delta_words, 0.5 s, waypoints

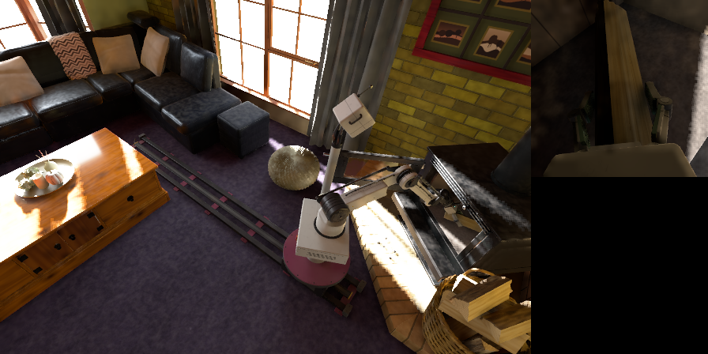R 1371 1576 1144, 66 61 -43, -54 0 -84, 83. Base. Camera 1602, 1 71 70, 100 -1 0

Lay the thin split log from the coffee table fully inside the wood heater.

R right 9 down 25 tipaway 1 tipleft 2 close 10 B500500500
